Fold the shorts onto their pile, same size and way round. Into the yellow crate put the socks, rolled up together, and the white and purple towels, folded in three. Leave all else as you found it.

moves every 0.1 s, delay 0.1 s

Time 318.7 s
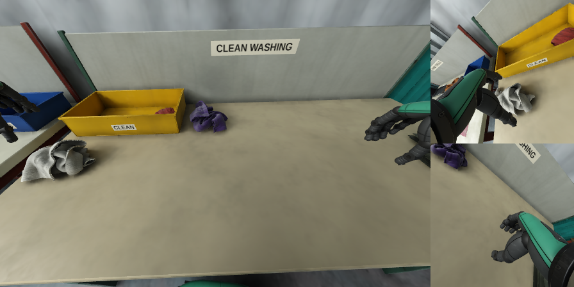C543 R603556306500600500500500600059t515510624i521584626m504584626r488585622l472587609e626510200 L385546326496599510536510407096t515513623i521396625m504393625r488393621l472395602e376525219 E506532

E630500
E628500
E609500
E574500
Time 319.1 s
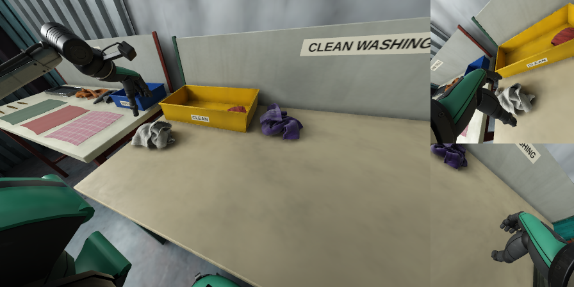C541 R628557251500600500546500589059t515510624i521584626m504584626r488585622l472587609e601511147 L444547369501599510490510401096t515513623i521396625m504393625r488393621l472395602e387526279 E534531

hold
hold
hold
hold
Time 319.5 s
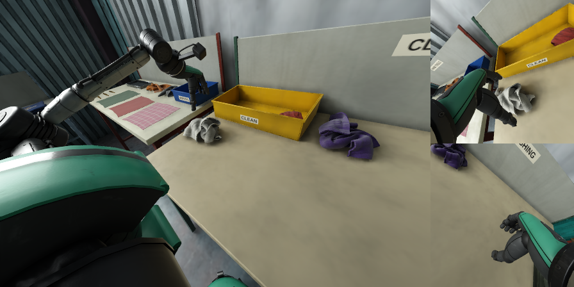C539 R630558220500600500567500574059t515510624i521584626m504584626r488585622l472587609e578512125 L481548380504599510465510407096t515513623i521396625m504393625r488393621l472395602e404527306 E548531

hold
hold
L498501500499497500500t500494501i500501500m500502500r500502500l500501501
L495503501499494500500t500489502i500506501m500508501r500508500l501505503
L492506502499491500500t500484501i500511500m500513500r500513500l501509505
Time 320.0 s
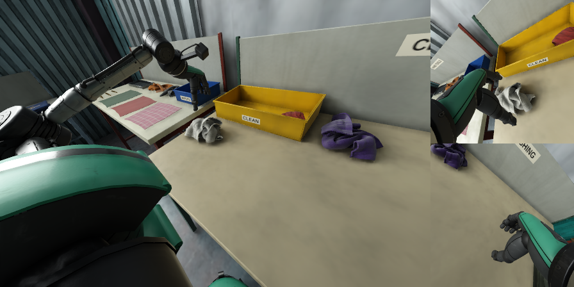C539 R630558219500600500567500574059t515510624i521584626m504584626r488585622l472587609e577512124 L482548380503600509467510406096t515509624i521398626m504394625r488394621l471396602e404527307 E549531

L489509503498489500500t500487500m500512500r500513500
L488511504498487500500t500490500i500504498m500512500r500513500l500509504
L487513504498485500500t500489500i500506499m500512500r500513500l500509503
L488513504498484500500t500493500i500511500m500512500r500511500l500510502
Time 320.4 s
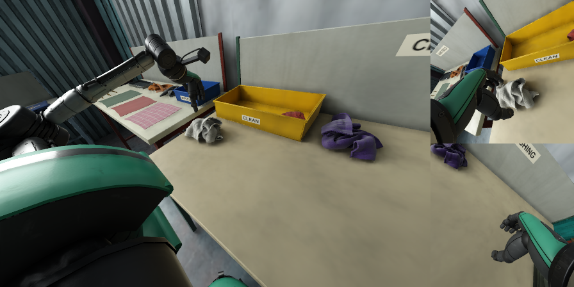C539 R630558219500600500567500574059t515510624i521584626m504584626r488585622l472587609e577512124 L477552381502600507483507402069t515493624i521408625m504410625r488411621l472407608e404526306 E549531

L488514505497484501500t500494500i500511500m500505500r500505500
L489514505497484501500i500505500m500504500r500503500l500505500
L490515505497484500500t500499500i501500500m500501500l500503500
L491516505498485500500t500495500i500502500m500503500
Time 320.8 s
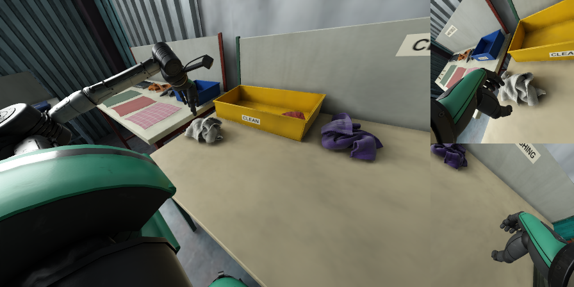C539 R630558219500600500567500574059t515510624i521584626m504584626r488585622l472587609e577512124 L473558383501600503506503400052t515486625i521419625m504419625r488419621l472417609e405526307 E549531

L491517505498485500500t500501500i500501500m500501500
L492517505498484501500t500496500i500504500m500502500
L493516505498484500500t500502500i500501500m500501500
L494518506499485500500t500501500m499500500
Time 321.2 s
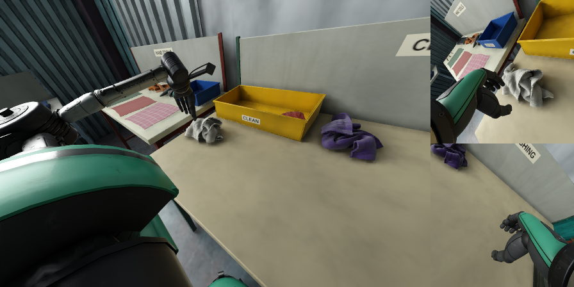C539 R630558219500600500567500574059t515510624i521584626m504584626r488585622l472587609e577512125 L469565385500600501528501404048t515484625i521421625m504421625r488420621l472418609e407526310 E549531

L494519506500484500500i500499500m500499500
L495520505500484501500
L496520505500484500500
L497519505500486500500
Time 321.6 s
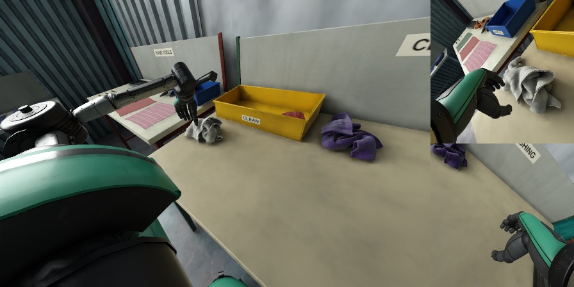C539 R630558219500600500567500574059t515510624i521584626m504584626r488585622l472587609e577512124 L467573387500600500548500412050t515486625i521421625m504420625r488420621l472418609e409528313 E549531

L497517504500487500500
L498514503500490500500
L499510502500493500500
L499505501500496501500
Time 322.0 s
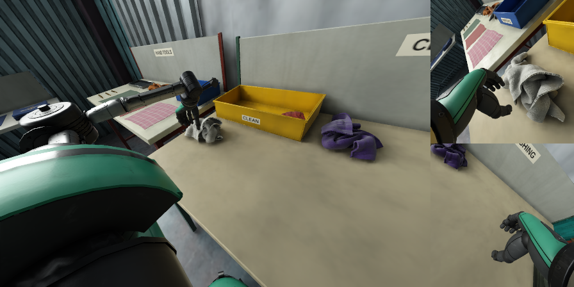C539 R630558219500600500567500574059t515510624i521584626m504584626r488585622l472587609e577512124 L466580388500600500562500422050t515486625i521421625m504420625r488420621l472418609e413530317 E549531

hold
L500500500500500500500
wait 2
L500502498500497500500t500497500i500503500m500503500r500503500l500503500
L499504497500494500500t500495500i500505500m500505500r500505500l500505500
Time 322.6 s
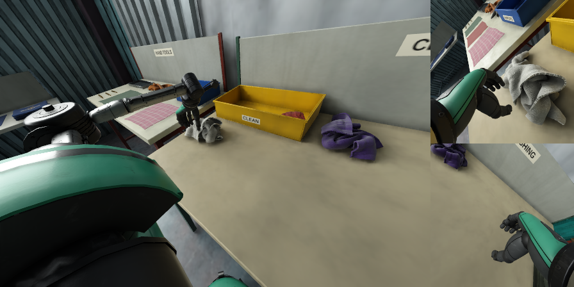C539 R630558219500600500567500574059t515510624i521584626m504584626r488585622l472587609e577512124 L466581389500600500564500423050t515486625i521421625m504420625r488420621l472418609e413530317 E549531

L499507495500491500500i500505500m500505500
L498510494500488500500t500495500i500505500m500505500r500505500l500505500
L498513493500485500500t500496500i500504500m500505500r500504500l500505500
L498515494500484500500i500502500m500501500
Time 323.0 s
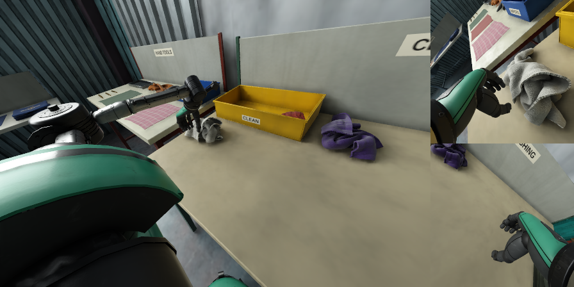C539 R630558219500600500567500574059t515510624i521584626m504584626r488585622l472587609e577512124 L465583387500600500573500432040t515481625i521426625m504426625r488425621l472423609e415531319 E549531

L499515495500484500500i500502500m500502500
L499516497499486500500t500497500
L500518498499489500500t500493498i500504499m500503499
L500519499500492500500t500499500i500500501m500501500
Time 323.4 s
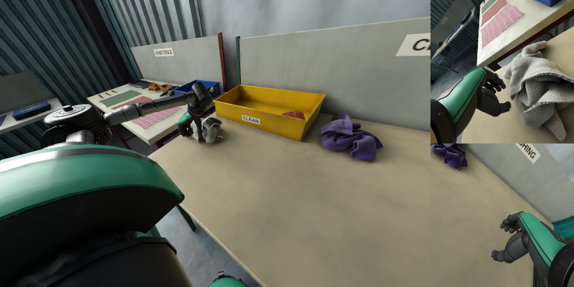C539 R630558219500600500567500574059t515510624i521584626m504584626r488585622l472587609e577512124 L465590385500600500586500449034t515478625i521429625m504429625r488428621l472427609e418534321 E549531

L500516499500494500500t500502500i500499500
L500512501500495500500m500499501
L502508505m500499500
L503505510
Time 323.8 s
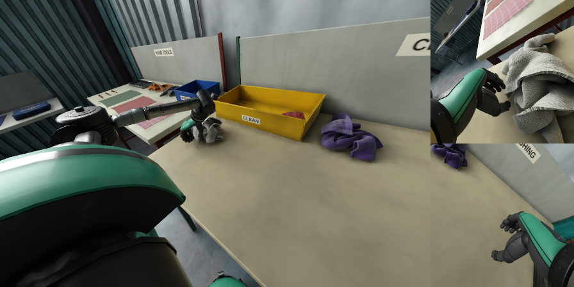C539 R630558219500600500567500574059t515510624i521584626m504584626r488585622l472587609e577512124 L465596385500600500591499458032t515477624i521429625m504430625r488428621l472427609e420536323 E549531

L504502511500500500500
L503500510
hold
L501500502
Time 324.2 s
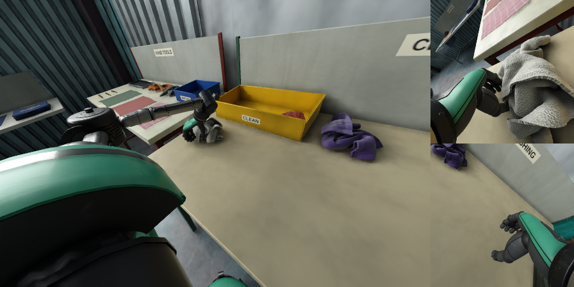C539 R630558219500600500567500574059t515510624i521584626m504584626r488585622l472587609e577512124 L466598388500600500591499459033t515477624i521429625m504429625r488428621l472427609e423538325 E549531

L500500500
hold
hold
hold
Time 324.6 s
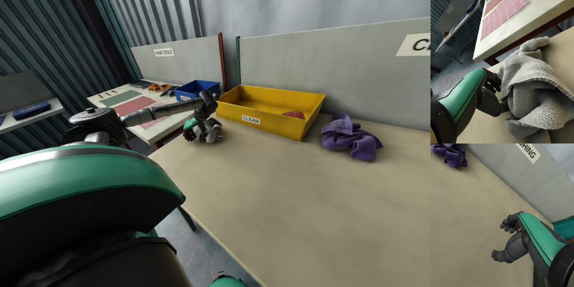C539 R630558219500600500567500574059t515510624i521584626m504584626r488585622l472587609e577512124 L466598389500600500591500458033t515477624i521429625m504429625r488428621l472427609e424538325 E549531

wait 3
Lt500495500i500504500m500505500r500504500l500505500
hold
Li500504500m500505500r500504500l500505500
Lt500496500i500504500m500505500r500504500l500505500
Lt500496500i500504500m500505500r500504500l500505500
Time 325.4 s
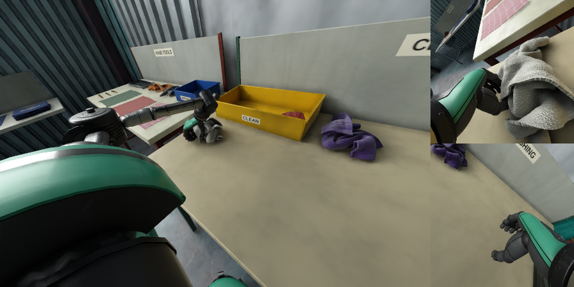C539 R630558219500600500567500574059t515510624i521584626m504584626r488585622l472587609e577512124 L466598389500600500591500459025t515473624i521433625m504434625r488432621l472432609e424538325 E549531

Lt500496500i500504500m500505500r500504500l500506500
Lt500496500i500505500m500505500r500504500l500506500
Lt500496500i500505500m500505500r500504500l501506500
Lt500496500i500505500m500505500r500504500l501506500
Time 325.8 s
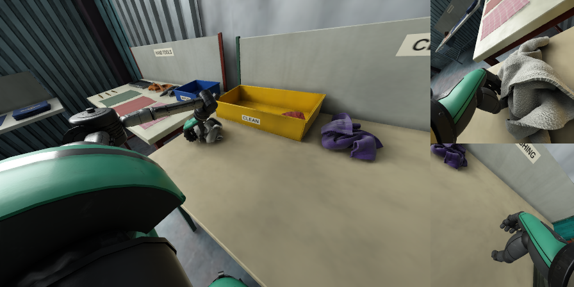C539 R630558219500600500567500574059t515510624i521584626m504584626r488585622l472587609e577512124 L466598389500600500591500459015t515469624i521438625m504440625r488437621l472439609e424538325 E549531

Lt500496500i500505500m500505500r500504500l500506500
Lt500496500i500505500m500505500r500504500l500505500
Lt500496500i500505500m500505500r500504500l500506500
Lt500495500i500506500m500505500r500504500l500505500
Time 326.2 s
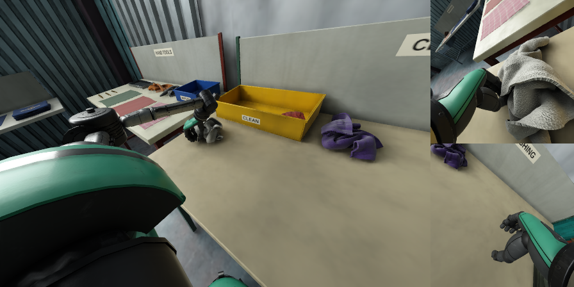C539 R630558219500600500567500574059t515510624i521584626m504584626r488585622l472587609e577512124 L466598389500600500591500459004t515464624i521443626m504446625r488442621l472446609e424538325 E549531

Lt500495500i500506500m500505500r500504500
Lt500494500i500507499m500505500r500505500
Lt500491499i500507498r500505500
Lt501488496i499508497m500504497r500506500
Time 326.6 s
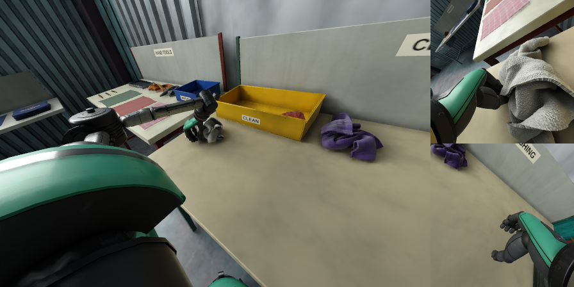C539 R630558219500600500567500574059t515510624i521584626m504584626r488585622l472587609e577512124 L466598389500600500591500459000t515464626i521447626m504450627r488447622l472451609e424538325 E549531

Lt502480493i498512496m501507496
Lt503474489i498516493m501509495
Li498516494
hold
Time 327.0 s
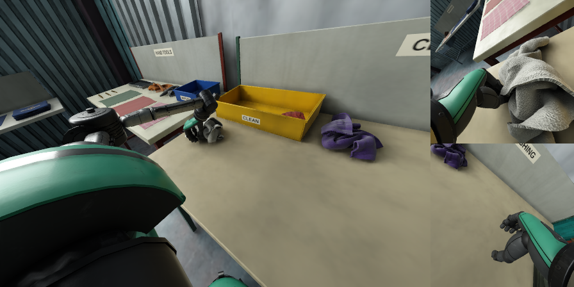C539 R630558219500600500567500574059t515510624i521584626m504584626r488585622l472587609e577512124 L466598389500600500591500459000t515463626i522448626m504450627r488453622l472451609e424538325 E549531

hold
L501500501
Lt504475490
hold
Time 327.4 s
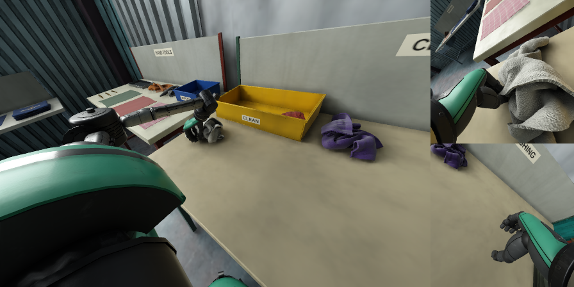C539 R630558219500600500567500574059t515510624i521584626m504584626r488585622l472587609e577512124 L466598389500600500591500458000t513462625i520448626m504450626r488453622l472451609e424538326 E549531

hold
L500500500
L501500501
hold
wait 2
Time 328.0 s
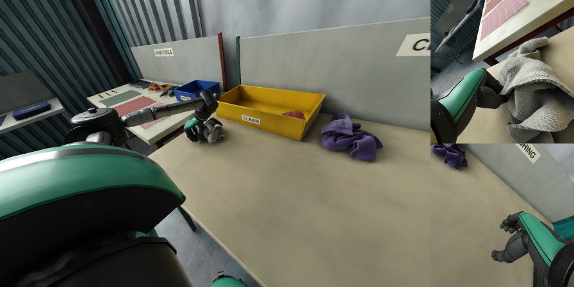C539 R630558219500600500567500574059t515510624i521584626m504584626r488585622l472587609e577512124 L467598390500600500591500459000t513462625i520448626m504450626r488453622l472451609e424538326 E549531

L500500500
hold
hold
L501500500
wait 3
L500495499500502501500
L500490497501504502500
L501484495502507502500
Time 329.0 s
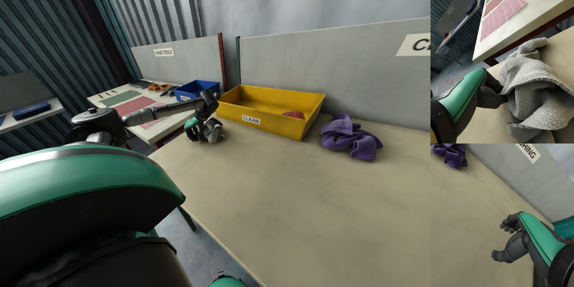C539 R630558219500600500567500574059t515510624i521584626m504584626r488585622l472587609e577512124 L467597389500600500590500457000t513462625i520448626m504450626r488453622l472451609e424538326 E549531

L501479494502509503500
L502475493503511504500
L503474492503512504500
L503474492503513504500
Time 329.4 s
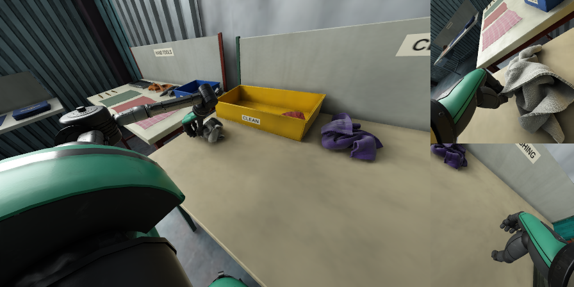C539 R630558219500600500567500574059t515510624i521584626m504584626r488585622l472587609e577512124 L468588387495600504583506445000t513462625i519448626m504450626r488453622l472451609e421536324 E549531

L503475492503514504500
L503476492504514504500
L503476492504515503500
L503476493504515502500
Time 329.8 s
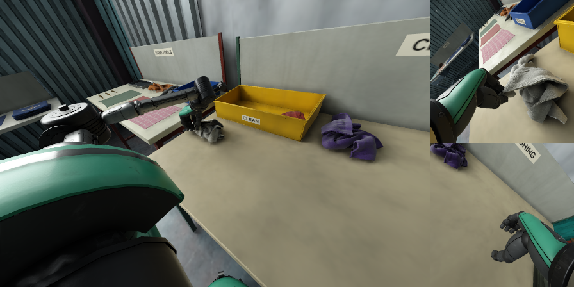C539 R630558219500600500567500574059t515510624i521584626m504584626r488585622l472587609e577512124 L469578384491599510571514431000t514462625i519448626m504450626r488453622l472451609e417533321 E549531

L503477493504515502500e486495488
L503478493504514503500e487496488
L504478493504515503500
L503480493504515503500
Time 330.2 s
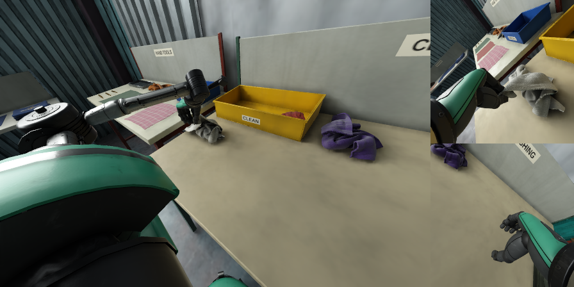C539 R630558219500600500567500574059t515510624i521584626m504584626r488585622l472587609e577512124 L470569382490598518554520419000t514462625i519447626m504450626r488453622l472451609e412530316 E549531

L503480493504514502500
L503481494504513502500
L503484495503512502500
L503488496503510502500
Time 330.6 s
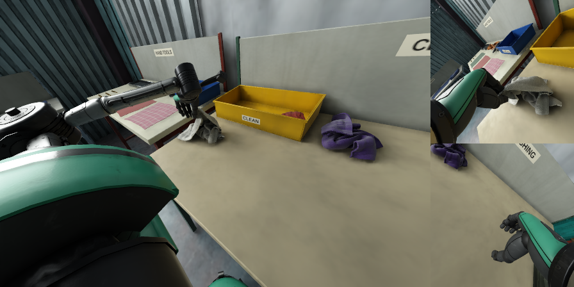C539 R630558219500600500567500574059t515510624i521584626m504584626r488585622l472587609e577512125 L471561379490596525536527411000t514462625i519447626m504450626r488453622l472451609e407527311 E549531

L502491497502507501500
L501495499501504500500
hold
hold
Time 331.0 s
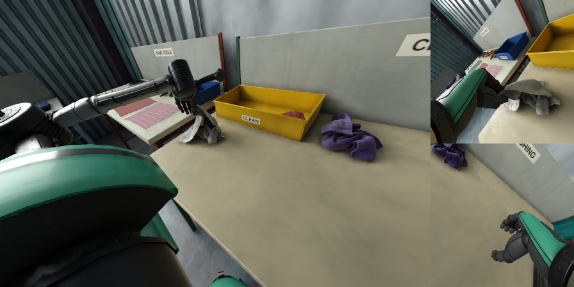C539 R630558219500600500567500574059t515510624i521584626m504584626r488585622l472587609e577512125 L472558379492596528528529409000t514462625i519447626m504450626r488453622l472451609e405526307 E549531

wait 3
L501494499501502500500
L503488499502504500500
L505479499503506500500
L507474499503508500500
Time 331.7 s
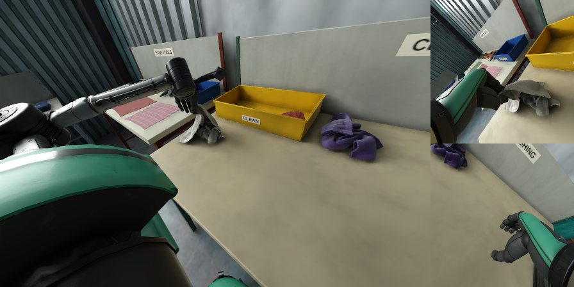C539 R630558219500600500567500574059t515510624i521584626m504584626r488585622l472587609e577512124 L473556378492595529526530408000t514462625i519447626m504450626r488453622l472451609e405526307 E549531

L509469498504510500500
L511467498505512500500
L512466497505512500500
L512466496505512500500
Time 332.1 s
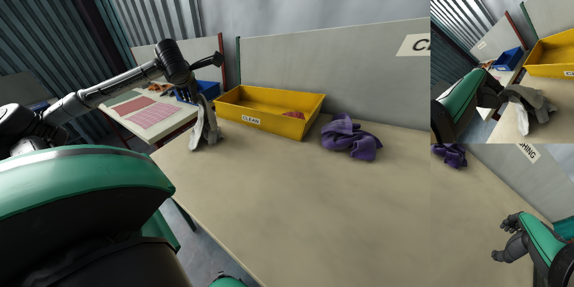C539 R630558219500600500567500574059t515510624i521584626m504584626r488585622l472587609e577512124 L477544378497593535513535407000t514462625i519447626m504450626r488453622l472451609e404525306 E549531

L512467496505512500500e502505503
L513468495505512500500
L514469495505512500500
L514470494505511500500
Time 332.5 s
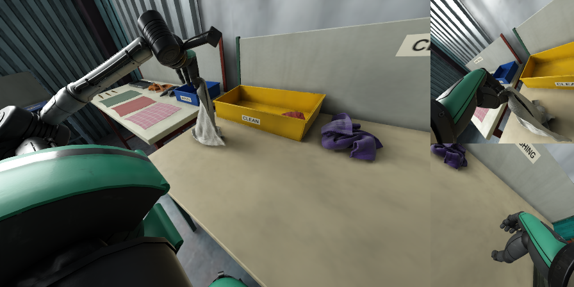C539 R630558219500600500567500574059t515510624i521584626m504584626r488585622l472587609e577512125 L482531377503591542497542409000t514462625i519447626m504450626r488453622l472451609e404527307 E549531

L514470494505511500500
L515471493504511500500
L515472493504511499500
L516473492504510498500
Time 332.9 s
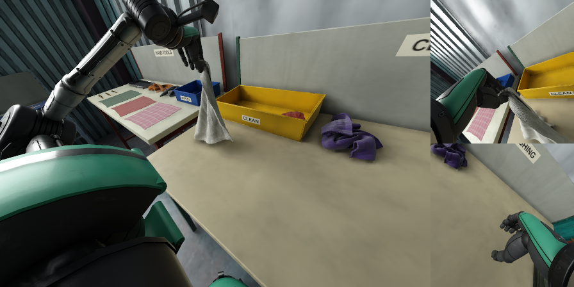C539 R630558219500600500567500574059t515510624i521584626m504584626r488585622l472587609e577512125 L488518375509588546483547414000t514462625i519447626m504450626r488453622l472451609e407528310 E549531

L517473492504509498500
L517473491503509498500
L518474490503509498500
L519474490503509497500
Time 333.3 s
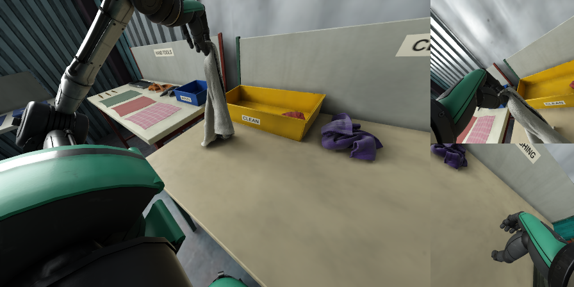C539 R630558219500600500567500574059t515510624i521584626m504584626r488585622l472587609e577512125 L495507372518585549473552419000t515461625i519447626m504450626r488453622l472451609e411528315 E549531

L520475489504509498500
L520475488504509498500
L521475487504509498500
L522476487503508498500
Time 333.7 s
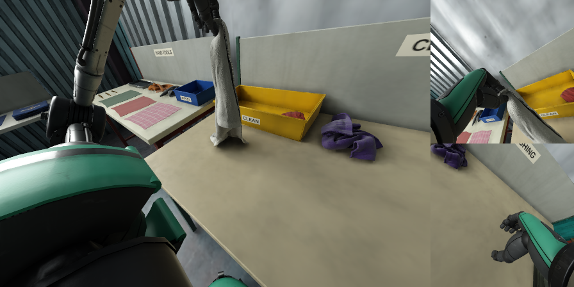C539 R630558219500600500567500574059t515510624i521584626m504584626r488585622l472587609e577512124 L504497367526582550464557426000t515461625i519447626m504451626r488453622l472451609e419529322 E549531

L523476486503509498500
L524477485503509498500
L524477485504509497500
L524479484504509497500e524493510
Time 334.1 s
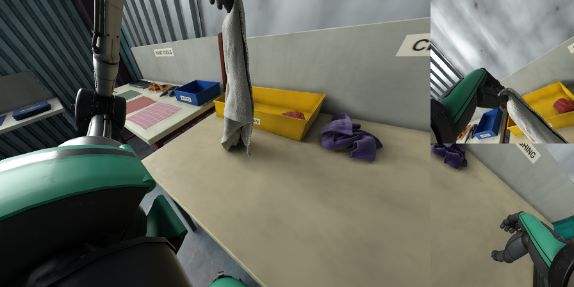C539 R630558219500600500567500574059t515510624i521584626m504584626r488585622l472587609e577512124 L513487362535580550457561433000t515461625i519447626m504451626r488453622l472451609e431528329 E549531

L525479483504509498500e524493509
L525480483503509498500e526492508
L524481484503508498500e524493507
L522484486503507498500e520494505
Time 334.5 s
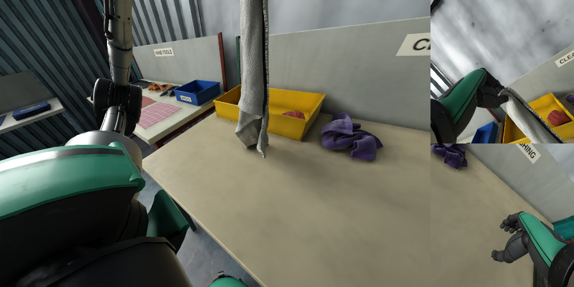C539 R630558219500600500567500574059t515510624i521584626m504584626r488585622l472587609e577512124 L524479355543576549451565442000t515461625i519447626m504451626r488453622l472451609e442525333 E549531

L517488488502506498500e517495503
L512491491502504499500e511496502
L506495495501502499500
hold
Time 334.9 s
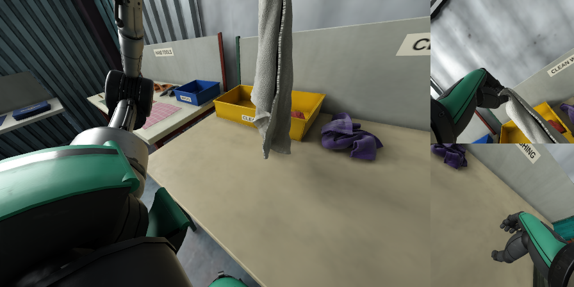C539 R630558219500600500567500574059t515510624i521584626m504584626r488585622l472587609e577512124 L532473350548574547448568448000t515461625i519447626m504451626r488453622l472451609e449523335 E549531

hold
hold
hold
L500499500
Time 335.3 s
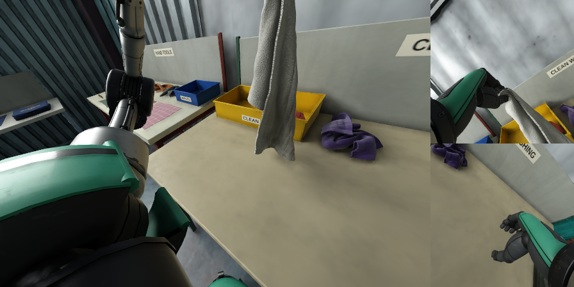C539 R630558219500600500567500574059t515510624i521584626m504584626r488585622l472587609e577512124 L532473350549573547448568449000t515461625i519447626m504451626r488453622l472451609e449523335 E549531

B497496503
B491487509
B484477516
B479469522
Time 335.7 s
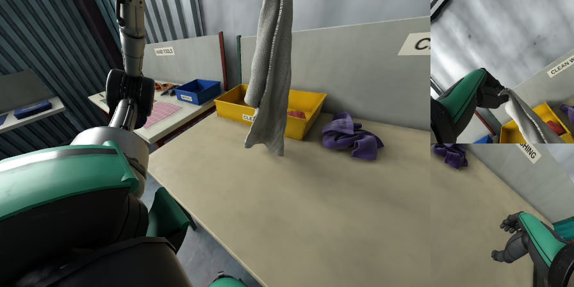C539 R631558219500600500567500574059t515510624i521584626m504584626r488585622l472587609e577512123 L532473350549573547448568448000t515461625i519447626m504451626r488453622l472451609e449522334 E549532

B475464525
B474461527
B475463525
B479468523
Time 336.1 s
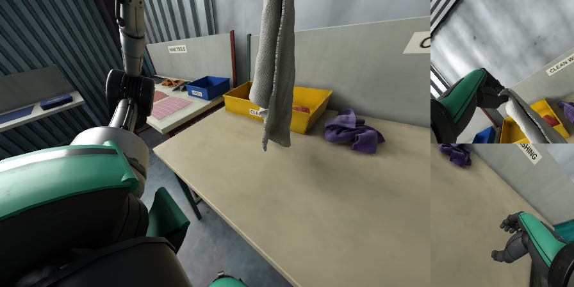C539 R630558219500600500567500574059t515510624i521584626m504584626r488585622l472587609e577512125 L533473350549573547448568449000t515461625i519447626m504451626r488453622l472451609e450523335 E549531

B484476517
B490486511
hold
hold
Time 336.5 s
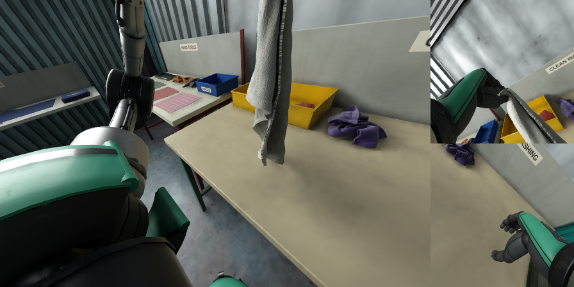C539 R630558219500600501567500574059t515510624i521584626m504584626r488585622l472587609e577512126 L533473350549573548448568449000t515461625i519447626m504450626r488453622l472451609e449523336 E549531

hold
hold
hold
hold
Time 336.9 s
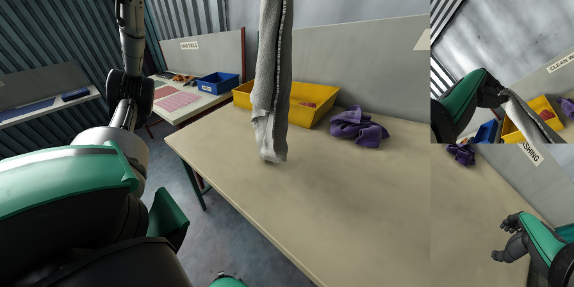C539 R630558219500600500567500574059t515510624i521584626m504584626r488585622l472587609e577512124 L532473350549573547448568449000t515461625i519447626m504450626r488453622l472451609e449522334 E549532

hold
hold
hold
hold
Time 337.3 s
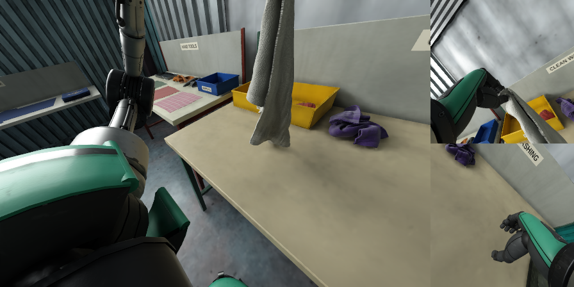C539 R630558219500600500567500574059t515510624i521584626m504584626r488585622l472587609e577512124 L533473350549573547448568449000t515461625i519447626m504450626r488453622l472451609e449523335 E549531

hold
E488496
E462487
E428474
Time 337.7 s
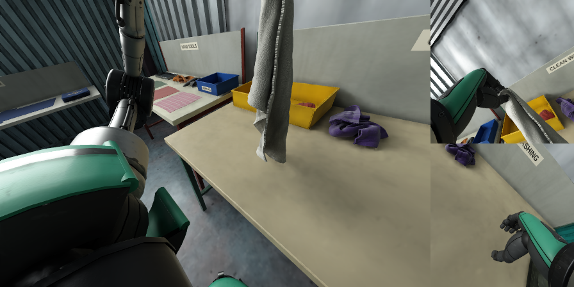C539 R630558220500600500567500574059t515510624i521584626m504584626r488585622l472587609e578512125 L532473350549573548448568448000t515461625i519447626m504450626r488453622l472451609e449523335 E548531

E397463
E380457
E382458
E403465
